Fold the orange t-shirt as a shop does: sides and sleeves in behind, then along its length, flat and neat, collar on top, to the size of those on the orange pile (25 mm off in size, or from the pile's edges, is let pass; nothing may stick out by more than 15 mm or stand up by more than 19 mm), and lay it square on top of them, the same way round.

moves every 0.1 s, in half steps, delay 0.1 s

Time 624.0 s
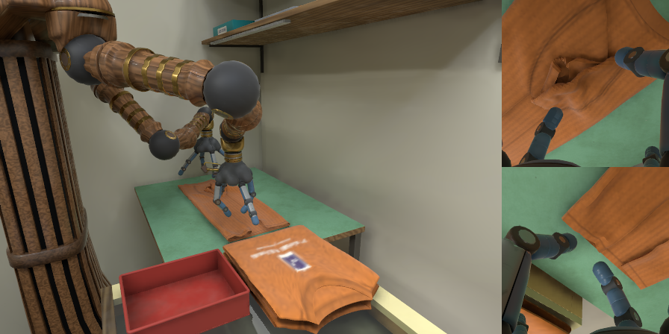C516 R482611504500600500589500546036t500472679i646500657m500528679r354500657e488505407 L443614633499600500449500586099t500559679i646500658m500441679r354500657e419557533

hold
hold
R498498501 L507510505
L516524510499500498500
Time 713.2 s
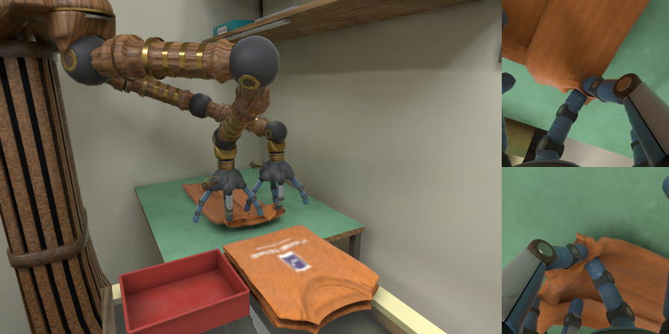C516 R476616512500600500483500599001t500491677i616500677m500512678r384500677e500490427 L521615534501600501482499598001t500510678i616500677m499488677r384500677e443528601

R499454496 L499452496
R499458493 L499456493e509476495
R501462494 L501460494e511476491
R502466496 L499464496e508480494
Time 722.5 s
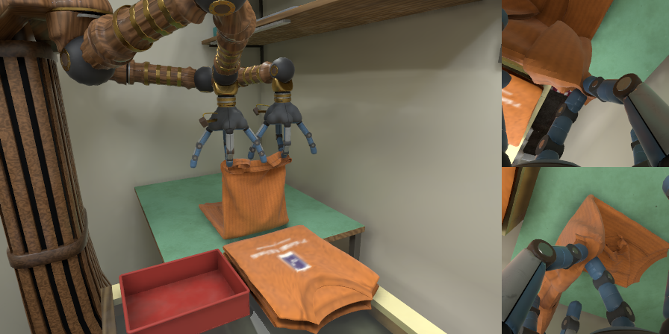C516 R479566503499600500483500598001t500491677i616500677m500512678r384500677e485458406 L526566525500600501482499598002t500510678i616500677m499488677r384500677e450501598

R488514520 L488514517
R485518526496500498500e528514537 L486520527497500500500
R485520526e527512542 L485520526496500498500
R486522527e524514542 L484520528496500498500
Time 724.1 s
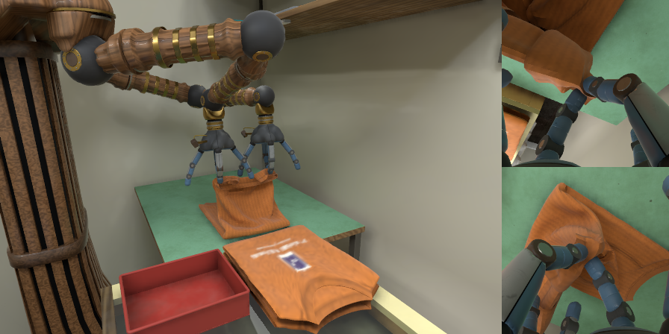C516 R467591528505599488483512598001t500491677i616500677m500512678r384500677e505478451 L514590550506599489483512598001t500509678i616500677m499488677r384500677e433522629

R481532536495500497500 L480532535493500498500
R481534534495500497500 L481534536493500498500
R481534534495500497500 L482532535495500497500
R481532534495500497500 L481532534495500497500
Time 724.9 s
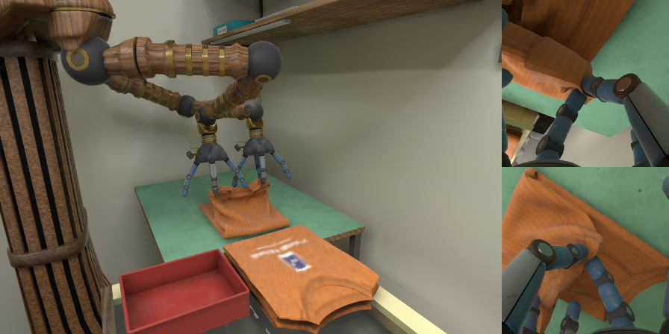C516 R461606542509597479484522596001t500490677i616500677m500511678r384500677e505491479 L507605565510598480484521596001t500509678i616500677m499488677r384500677e417534642

R484528528496500498500 L483528527495500497500e470522517
R485526526496500498500 L486528527496500498500
R486526524497500497500 L486528527496500498500
R486526524497500497500 L485524523496500498500
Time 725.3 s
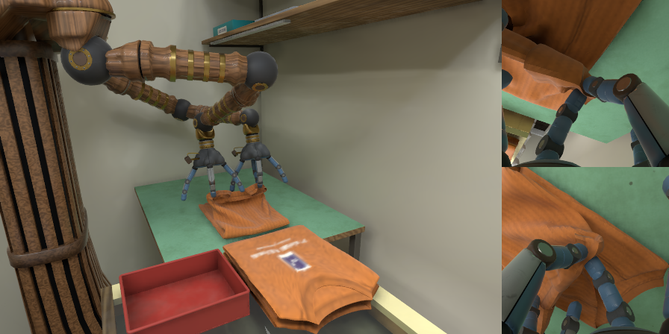C516 R458612548511597476484525595001t500490677i616500677m500511678r384500677e503497489 L504612571512597477484525596001t500509678i616500677m499488677r384500677e410538646

R487524521497500497500 L487522521496500498500
R487522519496500498500 L490522519496500498500
R490518516 L491520518
R495510509 L493510511
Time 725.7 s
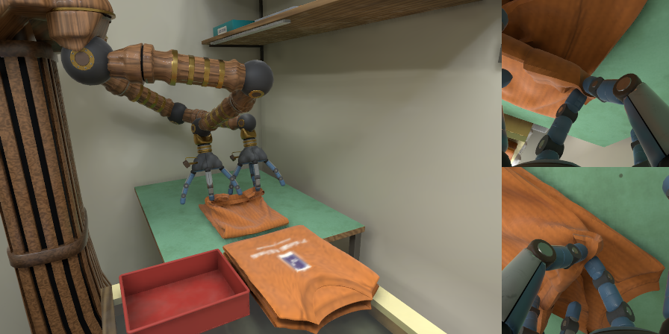C516 R456617553512596474484528595001t500490677i616500677m500511678r384500677e501502496 L502617575513596474484528595001t500509678i616500677m499488677r384500677e404542648

hold
hold
hold
hold
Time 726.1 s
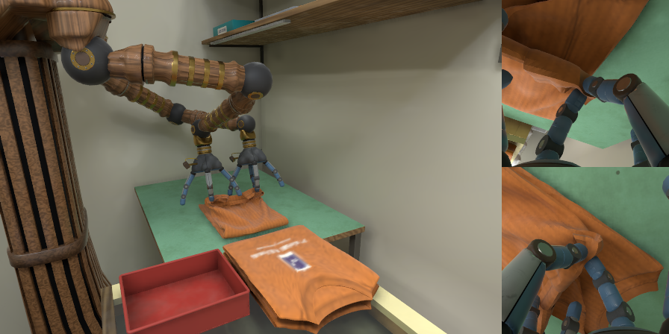C516 R455618553512596474484528595001t500490677i616500677m500511678r384500677e501502496 L502617576513596474484528595001t500509678i616500677m499488677r384500677e404542649

hold
L500498497
R499500496 L499498496
L499498496499500498500
hold
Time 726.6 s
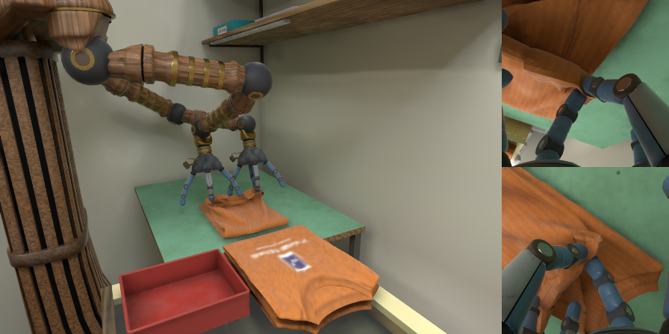C516 R456618553512596474484528595001t500490677i616500677m500511678r384500677e501502496 L502617575513596474484528595001t500509678i616500677m499488677r384500677e404542648

R499498498
hold
R498502501 L496502501
R495508507 L495508507
R492514512 L493514511
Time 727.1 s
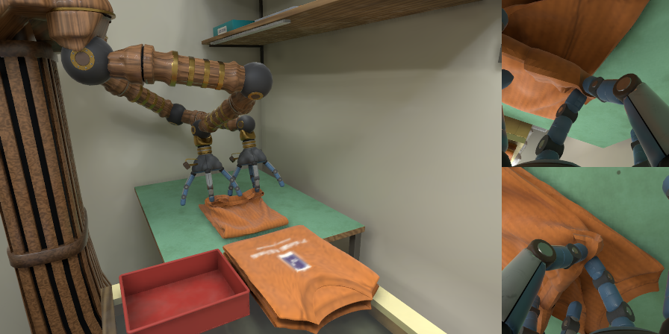C516 R455619554512596474484528595001t500490677i616500677m500511678r384500677e500503497 L502618576513596474484528595001t500509678i616500677m499488677r384500677e403543649

R491516515e491510523 L491516515
R490516516 L488516517
R488514520 L488516520
R488514520 L488514520
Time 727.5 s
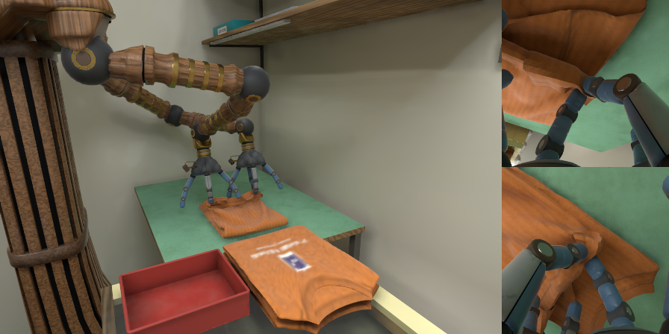C516 R454622557512596474484528595001t500490677i616500677m500511678r384500677e498506502 L500622580513596473484528595001t500509678i616500677m499488677r384500677e400545650

R488514520 L488512520
R488512520 L488512520503500500500e494496508
R488510520 L488510520
R487508519503498500500 L490506519503500500500
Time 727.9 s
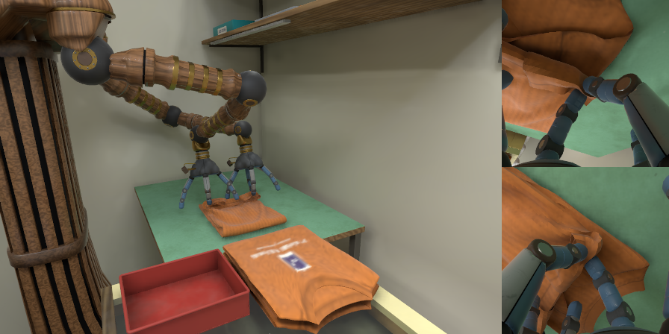C516 R451625562512596474484528595001t500490677i616500677m500511678r384500677e496509506 L498625585513596474485527595001t500509678i616500677m499488677r384500677e397545652

R487506516 L488506517
R493502511503500500500 L492504512501500502500
hold
R499500498
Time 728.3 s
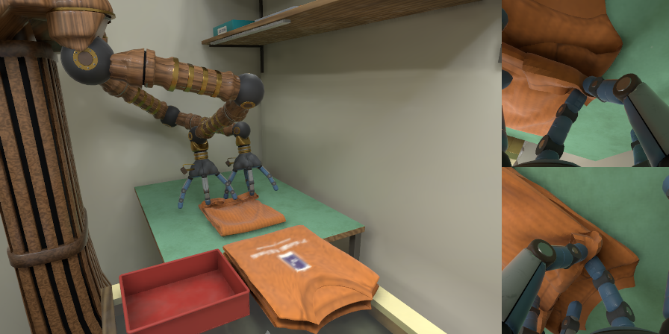C516 R450626565512596475484527595001t500490677i616500677m500511678r384500677e495510508 L496626588512596475484527595001t500509678i616500677m499488677r384500677e395545653

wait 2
R499498498
Rt500510494i503500499m500483489r497500499 Lt500489493i503500499m501516490r497500499
R498500501t500498498i514500492m500497495r486500492 L497498500t500501497i514500492m501503495r485500492
R497500503t500486501i517500490m500512500r483500490 L497500503t500514500i517500490m501489500r476500485
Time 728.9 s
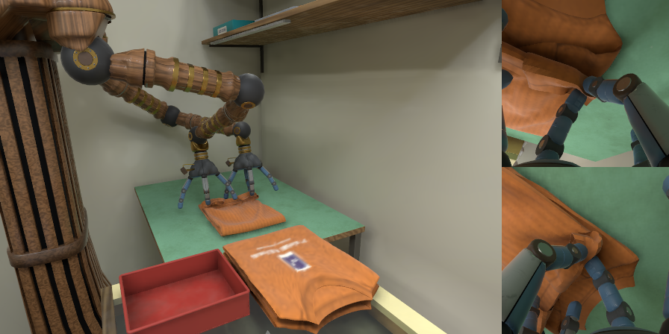C516 R450626565512596475484527595002t500490677i618500676m500511678r382500676e495510508 L496626588512596475484527595002t500510678i618500676m499488677r382500676e395545653

R495500504t500482502i525500483m500517502r475500483 L495500504t500519501i521500487m500483502r479500486
R495500504t500484503i519500486m500518504r481500486 L495500504t500518502i519500486m500482504r485500489
R497500505t500492501i511500492m500510502r489500491 L494500505t500508501m500490502r491500493
R497500505t500498500i505500496m500503501r495500496 L495500507501500502500m500497501r494500495
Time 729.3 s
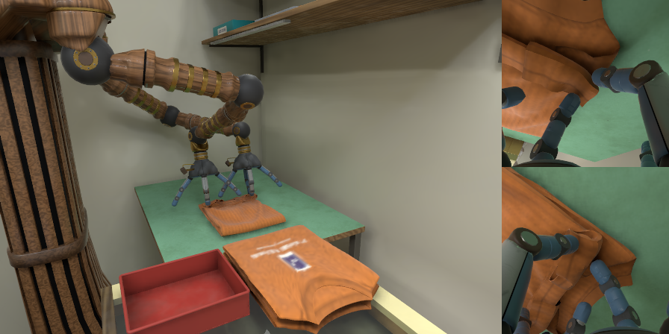C516 R449627567511596475484527595038t500471679i644500659m500529679r356500659e494511509 L495626589512596475484527595039t500530679i642500661m500471679r357500660e394545654

R495498504503500500500 L497498505503500500500t500499500i505500496
R495498504504500502500 L497498505504500502500i505500496
R495498504504500502500e502498499 L495498504
R495500504i502500498e501494502 L497498503503500500500i503500497
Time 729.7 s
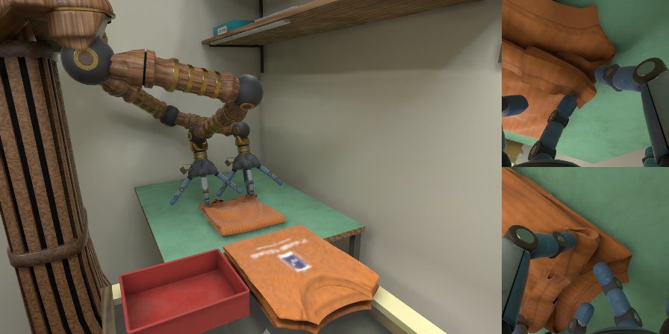C516 R448627568511597477484525596038t500471679i644500659m500529679r353500657e494511509 L495627591511597477484525596038t500529679i645500659m500471679r354500657e394545654

R497498503503500500500 L497498503503500500500
R498498501 L497498503
hold
hold
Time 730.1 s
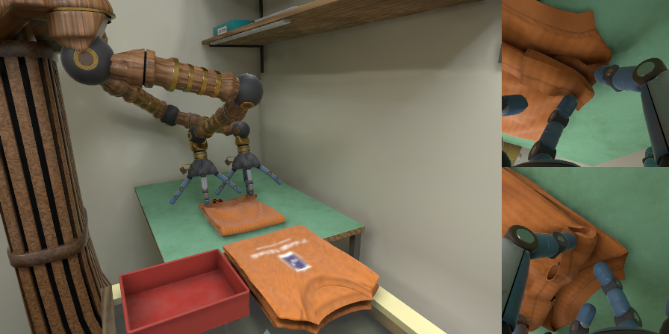C516 R448627569510597478484523596038t500471679i644500659m500529679r354500657e494510510 L494626592511597478484524596038t500529679i646500658m500471679r354500657e394544654

hold
hold
R495486507504500502500 L495486504504500502500
R492474512507500502500 L492474512508500504500
R494466508508500504500 L493464511508500504500
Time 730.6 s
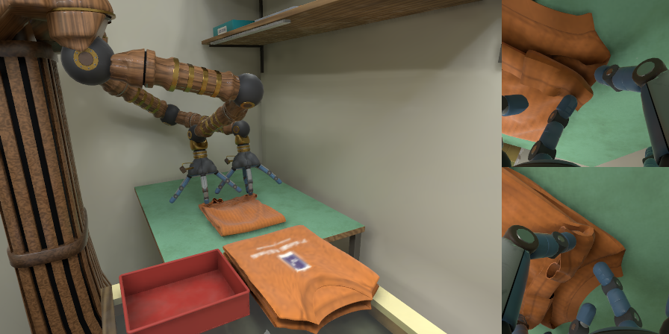C516 R447624571510598481483521596038t500471679i644500659m500529679r354500657e495509509 L494624593510598481484521596038t500529679i646500657m500471679r354500657e395542655

R497462503508500504500 L495460504508500504500
R499456496509500505500 L501454494508500504500e528466503
R502450490509500505500 L504450489509500505500
R506448485508500504500e519468461 L506448485509500505500
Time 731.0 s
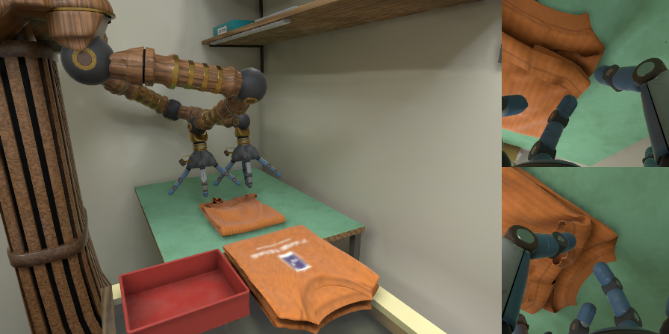C516 R447615571506599487483514598038t500471679i644500659m500529679r354500657e498505502 L493614594507599487483514598038t500529679i646500657m500471679r354500657e399536657

R506450482507500505500e518470459 L505448481509500505500
R506454479507500505500e517474455 L506454479508500504500
R507460476507500505500e516476453 L509458477507500505500
R511464473505500503500 L510464471505500503500
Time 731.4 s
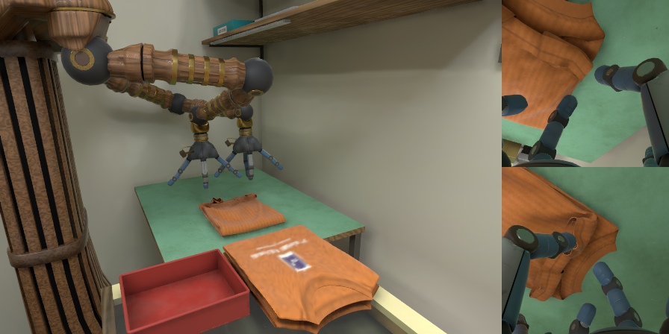C516 R449605567503600493482508598038t500471679i644500659m500529679r354500657e502498493 L495605590504600493482508598038t500529679i646500657m500471679r354500657e407529655

R515466467504500502500 L515466467505500503500
R516470463504500502500 L516468463504500502500
R518472459504500502500 L517472458504502502500
R517476455504500502500 L518476456504500502500
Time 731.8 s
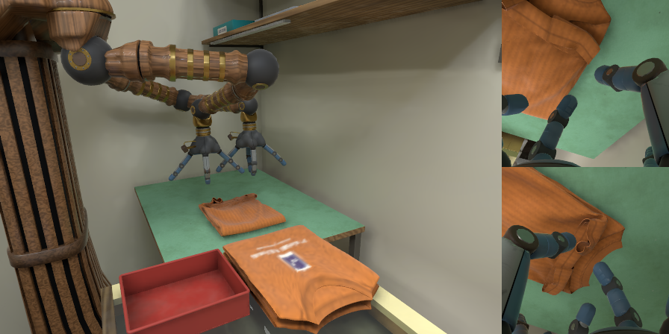C516 R452598560502600496482504598038t500471679i644500659m500529679r354500657e505493481 L499598583502600496483504598038t500529679i646500657m500471679r354500657e415525650

R517478455504500502500 L520478455504500502500
R520482455e504480439 L519482454504500502500e544480462
R518486456501502502500e504480439 L517486455503500500500
R515492459503500503500e501484442 L518488459503500500500
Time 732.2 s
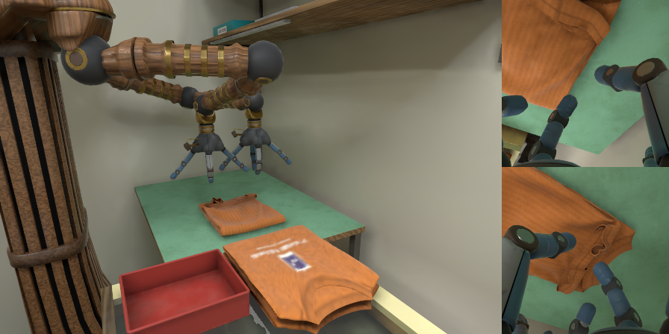C516 R457594550501600499483501598038t500471679i644500659m500529679r354500657e506489467 L503594573501600499482501598038t500529679i646500657m500471679r354500657e424521642

R515494465e499494449 L515492465503500500500
R509494480e500496469 L508494478
R502498493e501496489
hold
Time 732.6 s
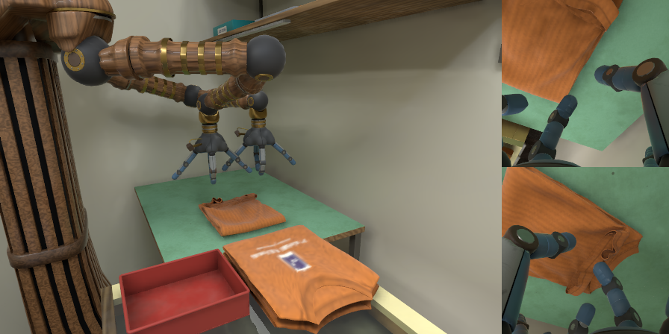C516 R459594545499600500482500598038t500471679i644500659m500529679r354500657e506488459 L506593568500600501482500598038t500529679i646500657m500471679r354500657e428520638

hold
hold
hold
R496510501t500505500i502500498m500494500 L497510500t500495500m500506500
